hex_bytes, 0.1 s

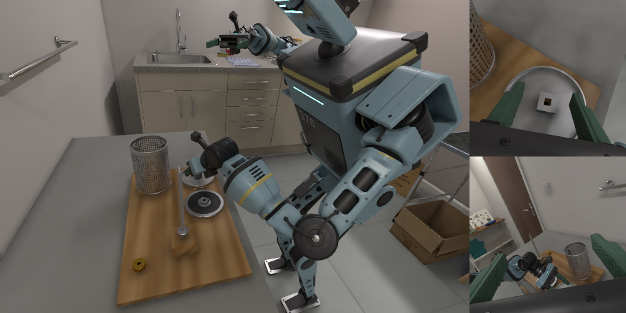R -31 111 933, -40 7 -91, -91 9 41, 110. L -99 482 685, -42 70 57, 80 -1 60, 60. Base. Camera 533, 4 52 85, 100 -7 0

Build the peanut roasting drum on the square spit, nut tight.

8008008008008008000007DA8038247FE80E813D09800800800
